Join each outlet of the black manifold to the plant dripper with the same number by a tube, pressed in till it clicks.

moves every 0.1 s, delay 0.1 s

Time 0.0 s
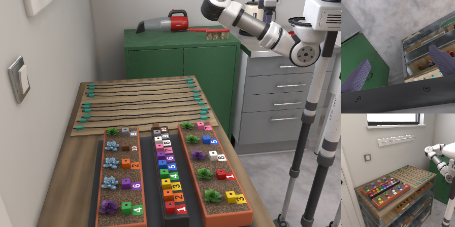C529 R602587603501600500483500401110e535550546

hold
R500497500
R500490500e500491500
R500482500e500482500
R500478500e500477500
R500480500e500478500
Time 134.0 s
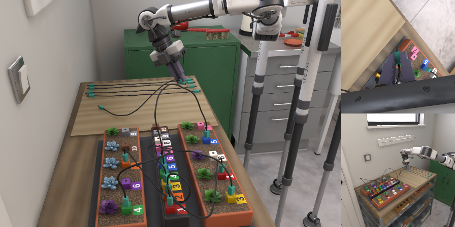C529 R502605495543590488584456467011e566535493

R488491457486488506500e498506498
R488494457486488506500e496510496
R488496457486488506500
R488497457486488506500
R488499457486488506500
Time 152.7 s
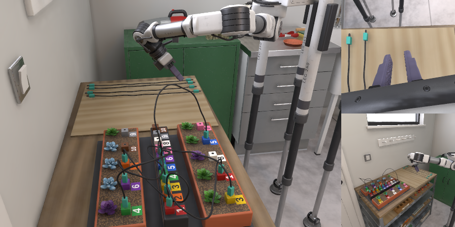C529 R506624549564577503521486403024e541554498

R516524547511509490500e473531513
R515526542510508490500e476531513
R514527533508506492500
R512525522505504495500
R508519511503503498500
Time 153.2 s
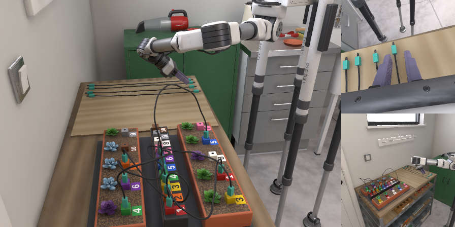C529 R514637568576565505507499400024e530569504

R504511504
R502505501
hold
hold
hold
hold
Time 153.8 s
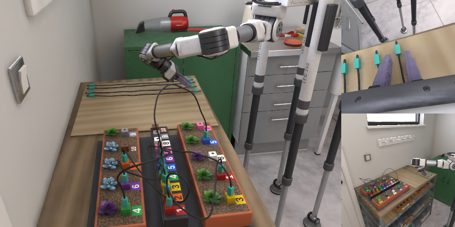C529 R515640569576565505506500400024e529572504

R499500500
R499500501
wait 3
R506503501500499499500
R511507502
R516513502
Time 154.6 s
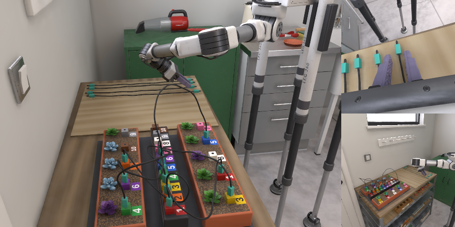C529 R517641570576564505507500400024e530573503

R517516502501500500500
R514514502
R508509501
R503504500
hold
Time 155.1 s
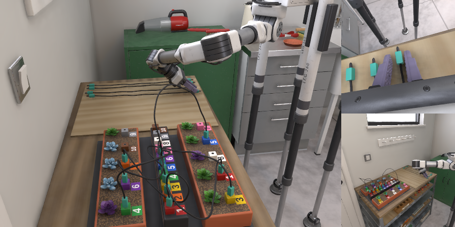C529 R523647571576564506507501400024e532576501

hold
R500500500500500500476
hold
hold
hold
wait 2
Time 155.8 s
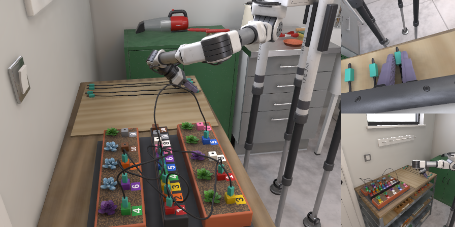C529 R523647571576564506507501400011e532576501

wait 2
R499494498499499502500
R499487496499499505500
R499479488498498510500e517471488
R499473480497498514500e526462484
R499470470496498516500e538460479
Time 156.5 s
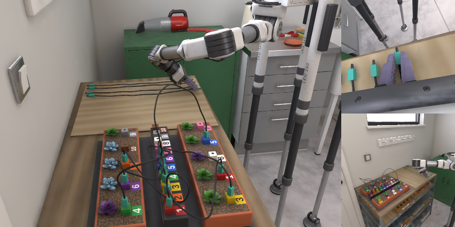C529 R523640567569572506509500400011e539565497

R499472463496498517500
R499474458496497517500
R499476457495497517500
R499477456495498518500
R499477455495498518500
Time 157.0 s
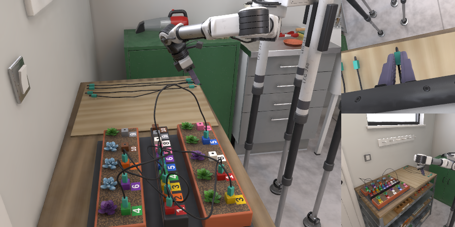C529 R522627547543590502514496401011e566549487

R499477455496498518500e561493489
R499478455496498517500e560506489
R499478454496497517500e557508494
R499478454495497518500
R499478454495497518500
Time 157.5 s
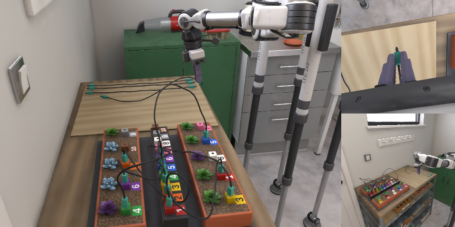C529 R520615523511599497520495402011e597549483

R499479453495498518500
R499481452496498518500
R499483452496497518500
R499489452496497518500
R499496452495497518500e538523510
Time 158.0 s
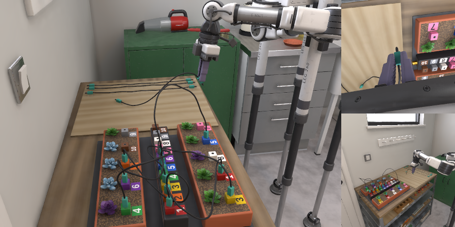C529 R520604498478597490527496404011e623557486

R498508454495497518500e536525511
R499519458495498518500e534532512
R499531466495498517500e532542512
R499537474496498516500
R498538484497498513500
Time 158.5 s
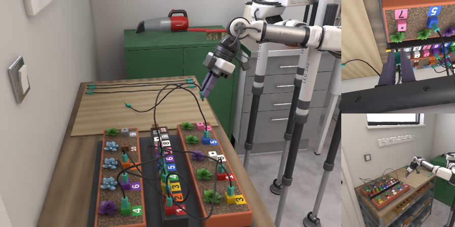C529 R519613477449584481532497405011e640576492

R498535492498498510500
R499525497499499506500
R500515499
R500507500
hold
